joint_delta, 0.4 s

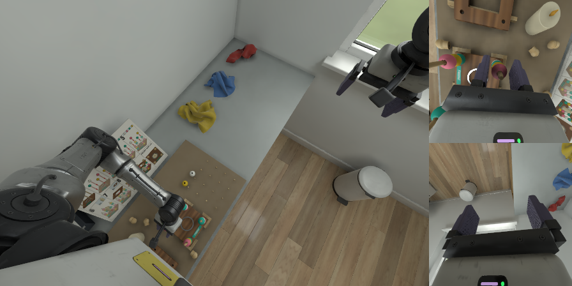R joints 97 23 -86 75 95 -98 53, 611 -110 1448, 0 0 -100, 0 100 0, 94. L joints 26 43 -105 113 51 -69 81, 56 176 955, -53 0 -85, 1 100 0, 40. Torso joints 746. Base. Camera 207 32 1790, 31 21 -92, 56 -83 0

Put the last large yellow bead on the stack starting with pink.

R501500500500500499500500 L593517482580551398428502 T499 B500500500
